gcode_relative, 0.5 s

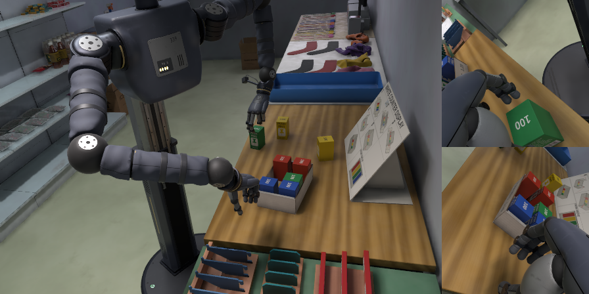R 454 -53 131, 5 7 -100, -36 93 5, 39, tips 15 19 124, 21 74 125, 4 74 125, -12 74 122, -21 38 54. L 93 384 102, 0 0 -100, -27 96 0, 67, tips 15 -6 124, 24 -88 125, 6 -88 125, -10 -40 66, -21 -39 60. Base. Camera 1106 -624 825, -68 54 -49, 67 74 -12

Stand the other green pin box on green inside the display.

T2 G91 G1 X0.3 Y0.3 Z-13.1 A0.0 B0.0 C0.0 S67.8
